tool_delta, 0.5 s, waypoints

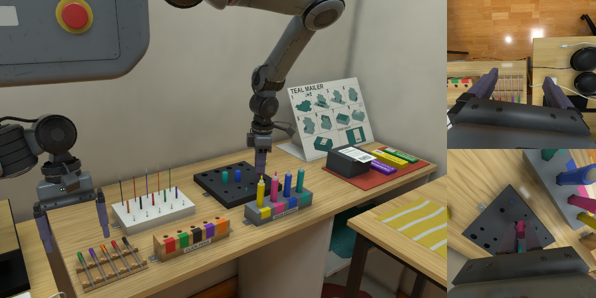R 128 527 1058, 0 100 1, 6 0 -100, 19. L -274 454 588, 15 97 -19, -93 7 -37, 94. Base. Camera 624, 1 40 92, 100 -2 0

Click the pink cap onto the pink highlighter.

R522601433499500500482 L500500500 B500500500
